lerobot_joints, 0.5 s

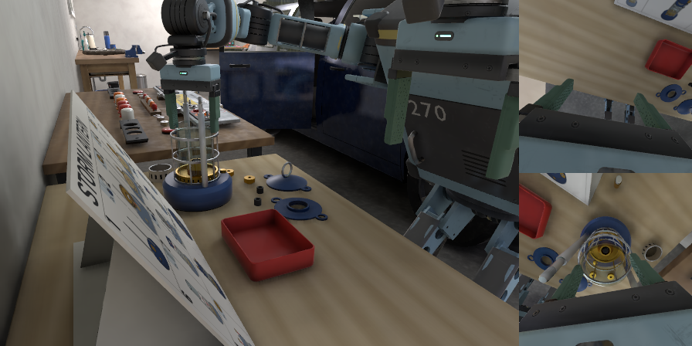R joints 134 41 -99 86 -79 91 3, 575 -252 167, 0 0 -100, 66 -75 0, 85. L joints 130 49 -78 107 -77 106 -119, 476 242 238, 0 0 -100, 0 -100 0, 110. Torso joints 372. Base. Camera 810 469 349, -44 -82 -36, -88 48 0
{"right_j1.pos": 133.7, "right_j2.pos": 40.6, "right_j3.pos": -99.1, "right_j4.pos": 85.8, "right_j5.pos": -79.3, "right_j6.pos": 91.2, "right_j7.pos": 3.0, "right_grip.pos": 78, "left_j1.pos": 130.1, "left_j2.pos": 48.8, "left_j3.pos": -78.3, "left_j4.pos": 106.9, "left_j5.pos": -77.2, "left_j6.pos": 106.4, "left_j7.pos": -119.3, "left_grip.pos": 100, "t1.pos": 371.6, "forward.pos": 0.0, "left.pos": 0.0, "turn_left.pos": 0.0}

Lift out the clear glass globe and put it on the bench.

{"right_j1.pos": 133.7, "right_j2.pos": 40.6, "right_j3.pos": -99.1, "right_j4.pos": 85.8, "right_j5.pos": -79.3, "right_j6.pos": 91.2, "right_j7.pos": 3.0, "right_grip.pos": 70, "left_j1.pos": 130.1, "left_j2.pos": 48.8, "left_j3.pos": -78.3, "left_j4.pos": 106.9, "left_j5.pos": -77.2, "left_j6.pos": 106.4, "left_j7.pos": -119.3, "left_grip.pos": 100, "t1.pos": 371.6, "forward.pos": 0.0, "left.pos": 0.0, "turn_left.pos": 0.0}
